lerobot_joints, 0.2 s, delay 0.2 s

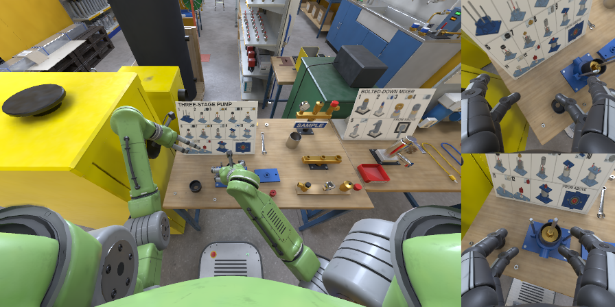R joints -41 -58 81 91 11 -91 140, 426 14 171, 62 19 -76, 28 -96 -1, 102, tips 18 -58 147, 18 61 146, -18 43 147, -18 -43 147. L joints 14 -28 87 66 71 -131 99, 526 213 231, 41 -29 -86, -57 -82 0, 126, tips 18 85 141, 18 -84 142, -18 -39 147, -18 39 147. Torso joints 775. Base. Head 0 55. Camera 103 0 751, 57 0 -82, 0 -100 0
{"right_j1.pos": -40.8, "right_j2.pos": -57.8, "right_j3.pos": 80.6, "right_j4.pos": 91.3, "right_j5.pos": 11.4, "right_j6.pos": -91.1, "right_j7.pos": 140.1, "right_grip.pos": 81, "right_thumb_x.pos": 18.4, "right_thumb_y.pos": -57.5, "right_thumb_z.pos": 146.8, "right_index_x.pos": 18.4, "right_index_y.pos": 60.5, "right_index_z.pos": 146.5, "right_middle_x.pos": -18.4, "right_middle_y.pos": 43.2, "right_middle_z.pos": 146.9, "right_ring_x.pos": -18.4, "right_ring_y.pos": -43.1, "right_ring_z.pos": 146.8, "left_j1.pos": 14.5, "left_j2.pos": -27.8, "left_j3.pos": 87.5, "left_j4.pos": 66.4, "left_j5.pos": 71.0, "left_j6.pos": -131.1, "left_j7.pos": 98.5, "left_grip.pos": 100, "left_thumb_x.pos": 18.4, "left_thumb_y.pos": 85.5, "left_thumb_z.pos": 140.9, "left_index_x.pos": 18.4, "left_index_y.pos": -84.2, "left_index_z.pos": 141.7, "left_middle_x.pos": -18.4, "left_middle_y.pos": -38.9, "left_middle_z.pos": 146.7, "left_ring_x.pos": -18.4, "left_ring_y.pos": 39.2, "left_ring_z.pos": 146.6, "t1.pos": 774.6, "forward.pos": 0.0, "left.pos": 0.0, "turn_left.pos": 0.0, "pan.pos": 0.0, "tilt.pos": 54.9}

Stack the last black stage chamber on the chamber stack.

{"right_j1.pos": -51.1, "right_j2.pos": -52.2, "right_j3.pos": 77.3, "right_j4.pos": 86.9, "right_j5.pos": 10.6, "right_j6.pos": -84.0, "right_j7.pos": 132.8, "right_grip.pos": 60, "right_thumb_x.pos": 18.4, "right_thumb_y.pos": -46.7, "right_thumb_z.pos": 146.8, "right_index_x.pos": 18.4, "right_index_y.pos": 45.3, "right_index_z.pos": 146.5, "right_middle_x.pos": -18.4, "right_middle_y.pos": 44.1, "right_middle_z.pos": 146.8, "right_ring_x.pos": -18.4, "right_ring_y.pos": -44.2, "right_ring_z.pos": 147.1, "left_j1.pos": 14.4, "left_j2.pos": -27.7, "left_j3.pos": 87.4, "left_j4.pos": 66.4, "left_j5.pos": 70.9, "left_j6.pos": -131.1, "left_j7.pos": 98.5, "left_grip.pos": 100, "left_thumb_x.pos": 18.4, "left_thumb_y.pos": 86.2, "left_thumb_z.pos": 141.2, "left_index_x.pos": 18.4, "left_index_y.pos": -85.0, "left_index_z.pos": 142.0, "left_middle_x.pos": -18.4, "left_middle_y.pos": -38.8, "left_middle_z.pos": 146.8, "left_ring_x.pos": -18.4, "left_ring_y.pos": 38.8, "left_ring_z.pos": 146.4, "t1.pos": 774.7, "forward.pos": 0.0, "left.pos": 0.0, "turn_left.pos": 0.0, "pan.pos": 0.0, "tilt.pos": 54.9}
